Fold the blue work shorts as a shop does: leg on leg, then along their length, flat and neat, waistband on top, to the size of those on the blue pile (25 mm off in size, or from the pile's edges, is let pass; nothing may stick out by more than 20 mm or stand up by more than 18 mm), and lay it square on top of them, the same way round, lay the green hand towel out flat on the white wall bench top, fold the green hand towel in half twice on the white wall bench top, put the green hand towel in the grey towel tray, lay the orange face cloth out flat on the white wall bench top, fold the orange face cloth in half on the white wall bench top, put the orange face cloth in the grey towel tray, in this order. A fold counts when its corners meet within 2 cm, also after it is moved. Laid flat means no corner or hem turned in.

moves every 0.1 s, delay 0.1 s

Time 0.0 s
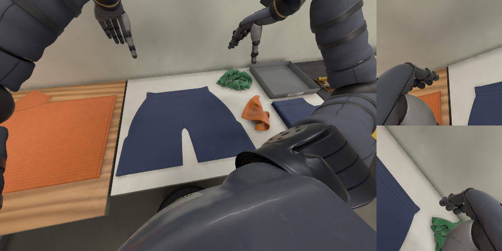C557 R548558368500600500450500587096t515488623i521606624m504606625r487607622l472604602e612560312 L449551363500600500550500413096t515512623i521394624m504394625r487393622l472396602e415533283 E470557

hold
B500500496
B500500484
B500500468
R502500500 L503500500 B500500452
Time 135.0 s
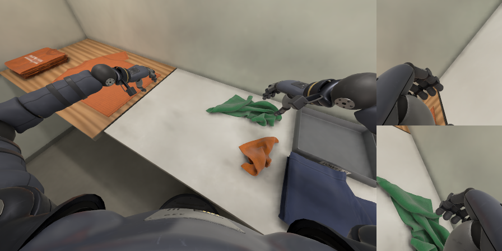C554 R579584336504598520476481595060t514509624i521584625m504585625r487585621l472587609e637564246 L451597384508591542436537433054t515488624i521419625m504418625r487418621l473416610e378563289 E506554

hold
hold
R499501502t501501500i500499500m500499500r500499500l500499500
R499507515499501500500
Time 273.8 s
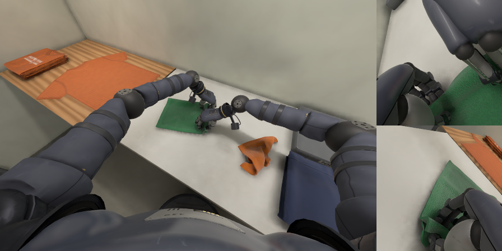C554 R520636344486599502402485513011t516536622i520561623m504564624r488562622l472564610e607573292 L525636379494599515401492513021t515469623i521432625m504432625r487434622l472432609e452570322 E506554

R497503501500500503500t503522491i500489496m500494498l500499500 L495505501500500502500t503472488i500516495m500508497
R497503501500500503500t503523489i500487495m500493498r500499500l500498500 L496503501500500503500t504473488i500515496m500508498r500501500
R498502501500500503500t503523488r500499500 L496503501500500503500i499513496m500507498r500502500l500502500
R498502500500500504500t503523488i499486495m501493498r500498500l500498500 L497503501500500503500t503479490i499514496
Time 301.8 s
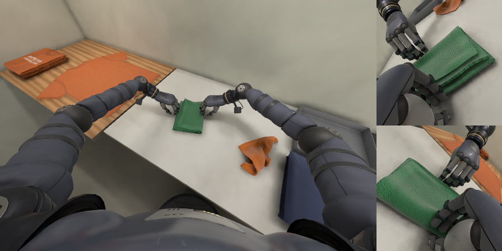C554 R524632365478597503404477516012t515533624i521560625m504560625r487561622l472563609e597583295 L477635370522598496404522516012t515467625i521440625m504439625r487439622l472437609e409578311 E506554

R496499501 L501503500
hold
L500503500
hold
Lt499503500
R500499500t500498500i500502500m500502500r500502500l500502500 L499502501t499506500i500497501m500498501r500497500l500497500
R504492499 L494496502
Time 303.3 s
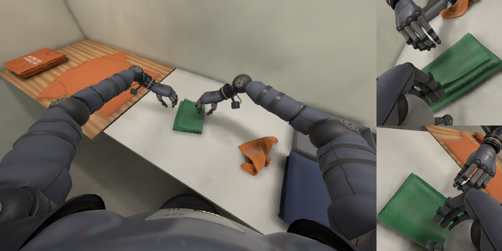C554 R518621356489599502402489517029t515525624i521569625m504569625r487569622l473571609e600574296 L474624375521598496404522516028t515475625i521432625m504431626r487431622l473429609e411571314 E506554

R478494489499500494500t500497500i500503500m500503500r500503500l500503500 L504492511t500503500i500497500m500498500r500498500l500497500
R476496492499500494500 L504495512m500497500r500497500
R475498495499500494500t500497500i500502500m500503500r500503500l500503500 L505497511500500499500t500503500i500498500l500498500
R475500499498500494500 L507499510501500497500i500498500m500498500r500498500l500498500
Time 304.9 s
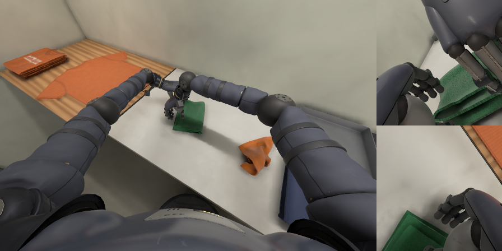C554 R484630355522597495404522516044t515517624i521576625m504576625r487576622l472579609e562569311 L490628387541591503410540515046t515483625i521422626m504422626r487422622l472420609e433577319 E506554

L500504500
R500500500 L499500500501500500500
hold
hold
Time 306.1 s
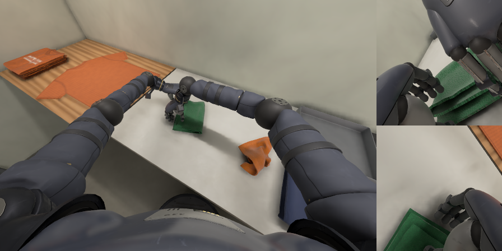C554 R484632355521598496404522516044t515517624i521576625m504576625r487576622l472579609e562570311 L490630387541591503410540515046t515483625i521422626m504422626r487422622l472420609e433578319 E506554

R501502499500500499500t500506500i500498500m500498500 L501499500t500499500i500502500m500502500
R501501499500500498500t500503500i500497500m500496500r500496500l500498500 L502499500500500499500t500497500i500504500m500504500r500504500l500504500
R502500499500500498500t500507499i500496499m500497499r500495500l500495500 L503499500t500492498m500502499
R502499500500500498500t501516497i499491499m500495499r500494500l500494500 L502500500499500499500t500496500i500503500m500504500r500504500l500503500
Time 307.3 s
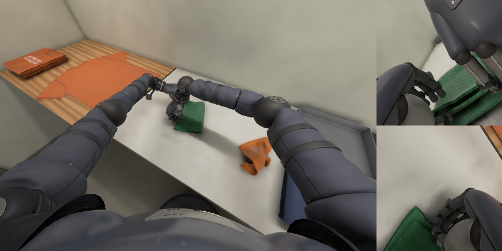C554 R486633354530595495406530516000t517547619i520561623m504559623r487563622l472564609e560568311 L492630387547588502412546514024t515472624i521433625m504433625r487435622l472432609e436579319 E506554

R502499500499500498500i500486496m500496499r500495499l501496500 L503500500500500497500t501485496i500507499m500503499r500503500l500503500
R502499500499500498500t501510496i500487497m500496500l500496500 L502500499499500497500t500499500i500502500m500502500l500503500
Rt500506498i500490497m500498500r500497500l500497500 Lt501489497i500506499m500504499r500503500l500503500
Rt500501501i500493499m500500501r500498500l500497500 Lt499506502i500500501m500502501r501500500l500501500
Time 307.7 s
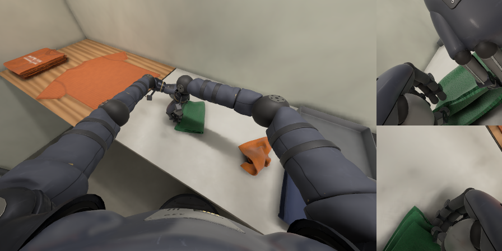C554 R487632354532594494407533516000t517545620i521560625m504557623r487558621l472559609e559568312 L493629386550587501414549514013t515465623i521437625m504436625r487438622l472436609e438579319 E506554

Rt499499501i500495499r500497500 Lt500496499i500502500m500501500r500502500l500502500
Rt499496502i500496499l500498500 Lt501487495i500508498m500504499r500503500l500503500
Rt499496502m500500501r500498500l500498500 Lt500504501i500499500m500501500r500499500l500499500
Rt499496502i500499500
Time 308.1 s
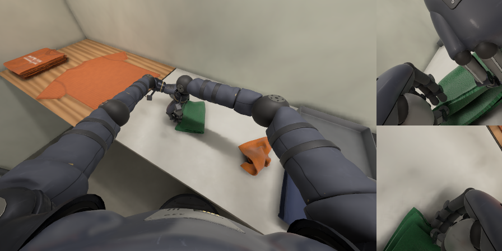C554 R487632354532594494407533516001t516542622i521557624m504557624r487555621l472557610e559568312 L493630386550587501414549514001t516456621i521443624m504439624r487440622l472438609e438579319 E506554

Rt500497501
Rt500497501r500499500l500499500 Li500498501
hold
Rr500499500
Rt500498500
R499500500i500501500m500501500l500501500 L501500500t500497499i500502499r500506500l500506500
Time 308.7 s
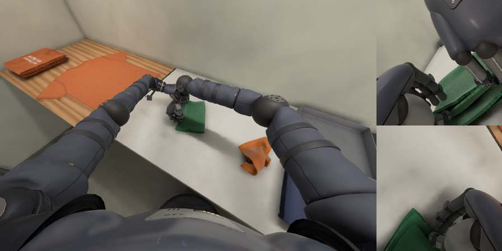C554 R487632354532594494407533516005t515538624i521558625m504558625r487554622l472555610e559568312 L493630386550587501414549514015t515468624i521437626m504438625r488437622l472435609e438579319 E506554

R497499500500500501500t500496501i500503501m500503501r500505500l500505500 L503499499t501491497i500505498m500502499
R496498501500500502500t500492501i500507501m500507501r500511500l501507500 L505499499t500499500i500501500m500499500
R496497501501500502500t500491500i500507500m500508500r500511500l500509500 L503499499t501491497i500505499m500502499
R496497501501500502500t500492500i500507500m500507500r500509500l500510500 L502499500t499503502i500500501m500502501r500501500l501501500
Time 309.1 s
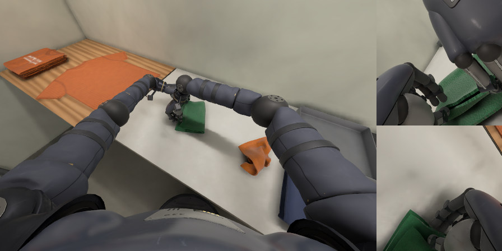C554 R486632354530595495406531516018t515531624i521563625m504563626r487562622l473562610e559568311 L495629386550587501414549514009t516463623i521440625m504438625r488443622l472441609e437579319 E506554

R496498501500500502500t500495500m500505500r500506500 Lt499500502i500503501m500504501
R496498501500500502500t500495500i500505500m500505500r500506500l500508500 L501500500t499502502i500502501r500506500l500505500
R496498501501500502500m500503500e501497500 Lt500497501i500504500m500505500l500505500
R496497501501500503500t500495500i500504500m500504500r500505500l500505500 Lt500495500i500506500m500506500r500506500l500505500
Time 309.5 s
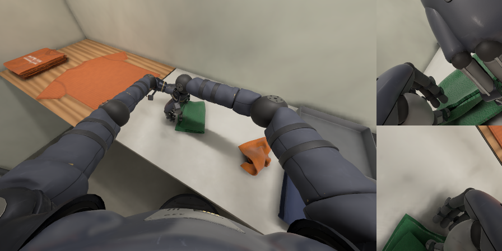C554 R484631355528596495405528516030t515525624i521569625m504570625r487570622l472572610e558568312 L495629386550587501414549514005t515463624i521444626m504442626r487447622l472445609e438579319 E506554

R496497501i500503500 Lt500495500i500505500r500506499l500506500
R496498501500500502500t500496500i500504500m500504500r500504500l500504500 Lt500494500i500506500m500505500l500505500
R496498501500500502500t500497500 Lt500494500i500506499m500506500
R497498501500500502500t500496500i500504500m500504500r500504500l500504500 L500497500i500506499m500506500r500501500
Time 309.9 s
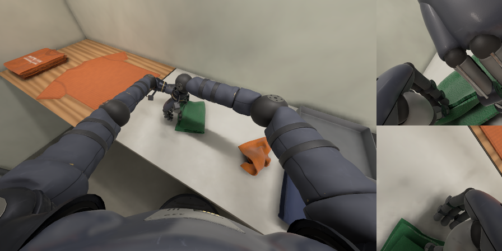C554 R482630355524597496404525516038t515521624i521573625m504574626r487574622l472576610e558568312 L495629386550587501414549514000t515458625i521448626m504449626r487453621l472451609e438579319 E506554

R499497500 L502493499t501491497i499506498m500503499
R500496500 L502489499t503475490i498515494m501507496
R500496500 L502488499t505462482i497521490m501510494
R500496500 L502488499t505461479i497524488m501511494e490496501
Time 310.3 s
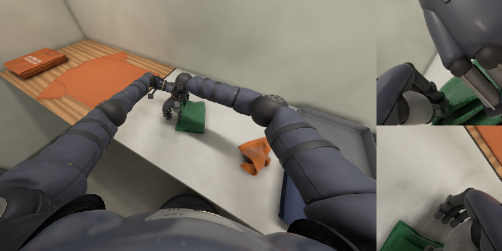C554 R481629356523597496404524516044t515518624i521576625m504576626r487577622l472578610e558567312 L496625386550587501414549514000t514455625i521449626m504451626r487453621l472451609e434579318 E506554

R500496500 L502489500t506462480e492494501
R500496500 L502488500
R500497499 L503488500m502511494
R500497499 L502491499t502506501i499499500m501499500r500496500l500496500
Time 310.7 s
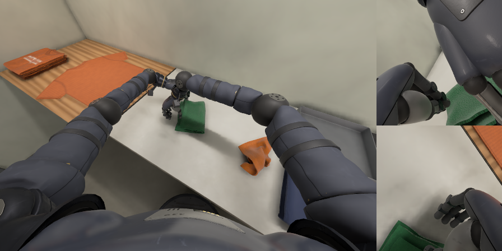C554 R481627355523597496404524516044t515518624i521576625m504576626r487577622l472578610e558567312 L497620386550587501414549514000t513451624i522450626m503451626r487453621l472451609e431577319 E506554

hold
L500499500
Lt502497499i499504499m501501499
Lt502492497i499507498m500502499
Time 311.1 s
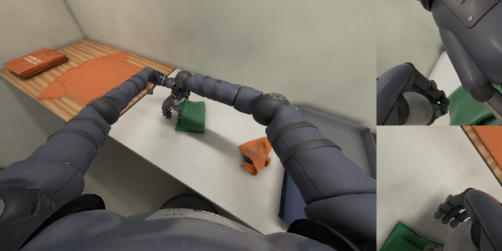C554 R481627355523597496404524516044t515518624i521576625m504576626r487577622l472578610e558566312 L497619386550587501414549514000t514456624i522448626m504450626r487449621l472447609e430576319 E506554

Lt501495498i499505498m500501499
R500500500 Lt501501500i500502499m500499500
Lt501501500
Lm500499500
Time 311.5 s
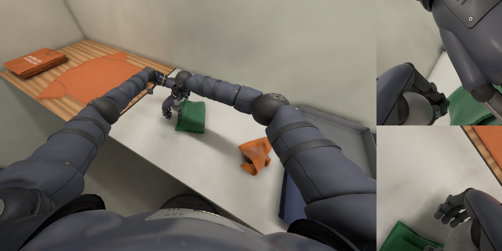C554 R481627355523597496404524516044t515518624i521576625m504576626r487577622l472578610e558566312 L497619386550587501414549514000t513458624i522451625m504449626r487449621l472447609e430576319 E506554

Lt501500499i500499500
Lt501499499
Lm500501500
Lt501497499
Lt501496499
Lt501497499m500501499
hold
hold
hold
Lt501496499
Li501498500
Lt501497499
hold
hold
hold
Lt501497499
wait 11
R501500499500500501500 L498500499501500502500i501497501
L496499499501500505500t501500499i501493502m500499500r500498500l500498500
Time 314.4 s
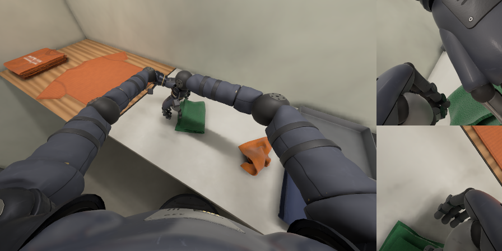C554 R481627355523597496404524516044t515518624i521576625m504576626r487577622l472578610e559567312 L497619386549587502414549514000t513458624i522451625m504450625r487449621l472447609e430576319 E506554

R501500498501500501500 L495499499501500506500t501508500i501489501m500492500r500492500l500493500
R501500498501500502500 L495499500501500506500t500506500i500492501m500495500r500495500l500495500
R502500498500500502500 L496500500501500506500t500513501i500488500m500488501r500489500l500491500
R502500499500500502500 L497499499501500506500t500505500i499495499m500496500r500496500l500495500
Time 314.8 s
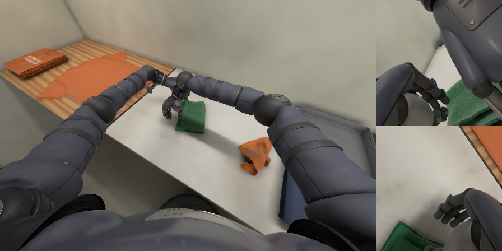C554 R482627355521598497404521516044t515518624i521576625m504576626r487577622l472578610e561567312 L494619386542591503410541515005t513464623i523443626m504444625r487443621l472442609e427574319 E506554

R501500499 L497500499501500506500t501510500i499490499m500490500r500491500l499489500
R501500498500500501500 L496500500501500506500t501503500i499497499m500497499r500497500l500495500
R501499498500500502500 L498500500501500506500t501509501i500491500m500491500r500491500l501491500
R502499499 L499500499501500506500t501503501i500497500m501496500r500495500l501496500
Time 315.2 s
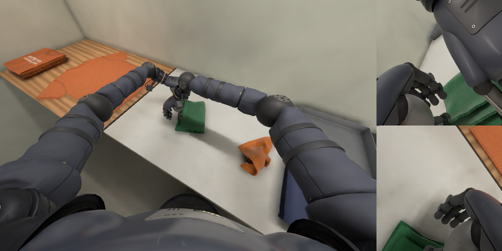C554 R482627354519598497403519516044t515518624i521576625m504576626r487577622l472578610e563568311 L493620386533594504407532515022t514472624i522434625m503435625r487435621l472433609e426572319 E506554

R502500499500500502500 L501500499502500506500t501508500i500492500m501491500r500491500l501492500
R502500498501500502500 L501501500501500506500t501502500i499498500m500497500r500496500l500497500
R502500498501500502500 L501503500501500506500t500507500i499493500m500492500r500493500l500492500
R502499498500500503500 L501504500501500506500t500503500i499497500m500497500r500497500l500497500
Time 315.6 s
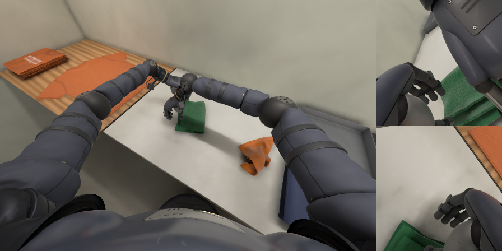C554 R483627354516599498403516516044t515518624i521576625m504576626r487577622l472578610e566569311 L492620386525597506404524516036t515479624i521428626m504428625r487427621l473426609e426570320 E506554

R502500498500500503500 L501506499501500506500t500507500i500493500m500492500r500493500l500492500
R502500498500500502500 L501507499501500506500t500503500i500498500m500498500r500497500l500498500
R502500498500500502500 L501507499501501506500t500507500i500493500m500493500r500493500l500493500
R502500498501500503500 L501508500501501506500t500503500i500497500m500498500r500497500l500498500
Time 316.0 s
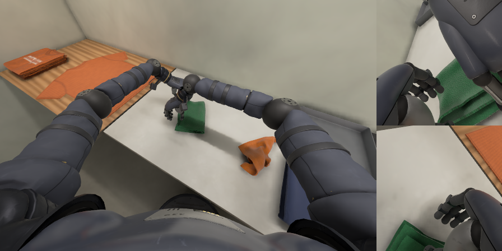C554 R484627353512599497402513516044t515518624i521576625m504576626r487577622l472578610e568570310 L492623385516598508402514516047t515484624i521422626m504422625r487421622l472419610e427569320 E506554

R503500497501500504500 L501512500t500506500i500494500m500494500r500494500l501496500
R504499496501500504500 L500515500t500503500i500497500m500497500r500497500l500498500e504503500
R504499496501500504500 L499517499t500505500i500495500m500495500r500495500l500497500
R503500496500500504500 L500516500i500497500r500497500l500497500
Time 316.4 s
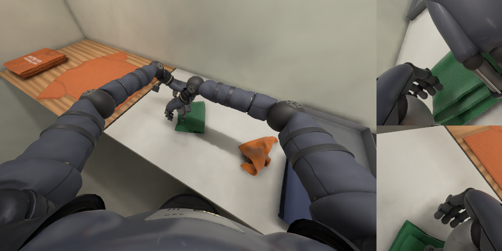C554 R485627352507600499402507516044t515518624i521576625m504576626r487577622l472578610e573572309 L492629386512599508402510517058t515490624i521416626m504416625r487416622l473414610e429571320 E506554

R502500498500500503500 L500511500
R501500500
hold
Ll500499500
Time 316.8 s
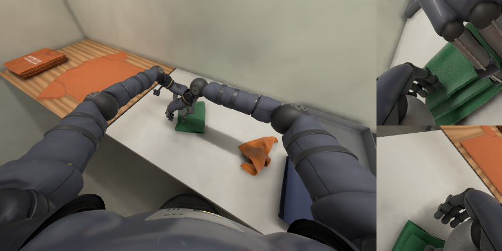C554 R485627351503600499401503516044t515518624i521576625m504576626r487577622l472578610e575573308 L492632386512599508402510517063t515492624i521414626m504414625r487413622l473412609e430572320 E506554

L500500499
L501501498500499498500
L501502498500499496500t500498500i500502500m500502500r500503500l500502500
L501502498t501493500r500506500l500505500
L502501499500500498500t500496500m500503500r500503500l500500499
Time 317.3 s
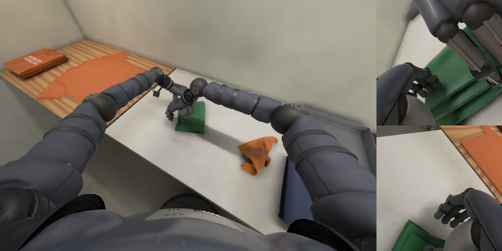C554 R485627351503600499401504516044t515518624i521576625m504576626r487577622l472578610e575573308 L493633385515598508402514516061t515491624i521415626m504415625r487416622l473416611e429574319 E506554

L503500500t500496500i500502500m500501500r500505500l499502499
L504499500t501484498i500509499m500506499r500504500l499501498
L503499499500500499500t502470494i500516498m500509499
L502499499t503464490i500520497m500512498r500504500l500503499
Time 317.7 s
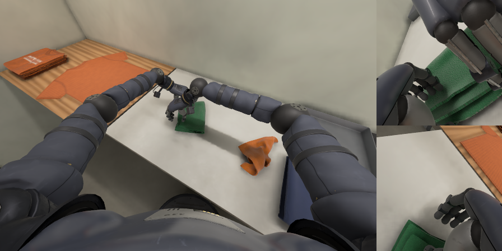C554 R485627351503600499401504516044t515518624i521576625m504576626r487577622l472578610e575573308 L494633385517598508403515516038t516475623i521424625m504421624r487421622l473419609e429574319 E506554

L502500499500500499500t502473491i500517497m500512498r500507500l500507500
L503500500t501491497m500510499r500510500l500510500
L503500500499500498500t499505503i500503500m500506500r500511500l500510500
L502500499t499508504i500502500m500503501l500507500
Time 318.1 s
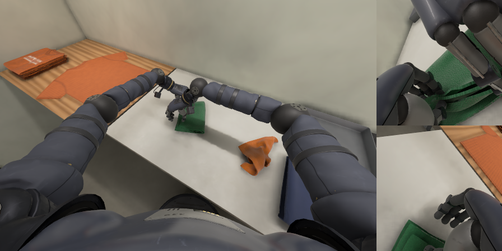C554 R485627351503600499401504516044t515518624i521576625m504576626r487577622l472578610e575573308 L495633385519598508403517516006t517455618i521436623m504433623r487430622l473429609e430574319 E506554

L502500499500500499500t498510505i500499501m500500501r500502500l500502500
L502500500500500499500t499512504i500496501m500498501r500499500l500499500
L503500500500500498500t499514504i500494502m500497502r500497500l500497500
L503500499500500498500t499507502m500498501r500501500l500501500
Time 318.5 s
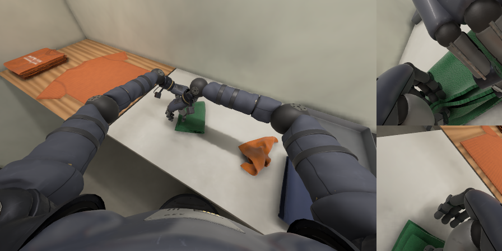C554 R485627351503600499401504516044t515518624i521576625m504576626r487577622l472578610e575573308 L496633384521598507403519516021t516469623i521433624m504432625r487432622l473430609e430575319 E506554

L503500499500500498500r500503500l500503500
L502500499499500497500t500492498i500503499m500502499r500504500l500504500
L502500499499500497500t502480494i500510497m500505498r500503500
L502500500500500497500t503469488i499516495m500508497
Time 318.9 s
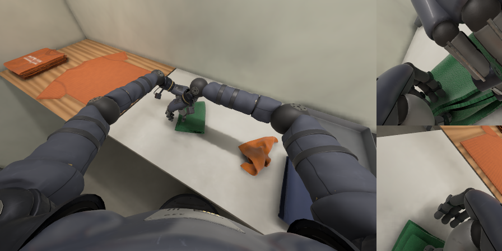C554 R485627351503600499401504516044t515518624i521576625m504576626r487577622l472578610e575573308 L497633384524597506404523516016t515465622i521435624m504433624r487435622l472433609e430576319 E506554

L503500500500500497500t504472487i499515495m500508497l500501500
L502500499499500496500t503480490i499512496m500507498r500502500l500502500
L502500499499500496500i500513496
L502500500499500495500t503481490i500514496m500506499r500502500l500503500
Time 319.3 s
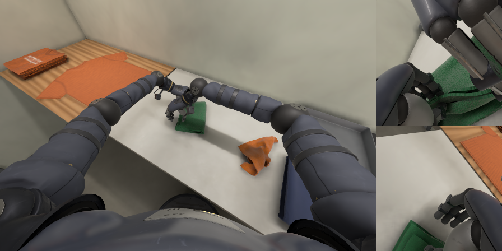C554 R485627351503600499401504516044t515518624i521576625m504576626r487577622l472578610e575573308 L499632384530595506405529515002t516455620i520438624m504438623r487437622l472435609e431578318 E506554

L502501500499500495500t503480490i500515495m501507498r500502500
L501501500500500496500t503479490i499516495r500503500l500503500
L501500500500500498500t503479489m500507498
L500500499500500500500t503479489m500508498r500502500l500502500
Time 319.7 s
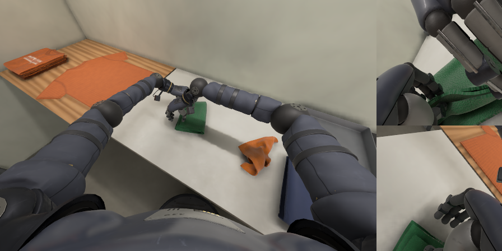C554 R485627351503600499401504516044t515518624i521576625m504576626r487577622l472578610e575573308 L499633384535593505407534515001t516454620i520438624m504438624r487440622l472438609e432579318 E506554

Lt503478488i500518494r500502500l500502500
Lm501509497
Lt503477488r500502500
Li499518493l500501500
Lt503476487l500501500
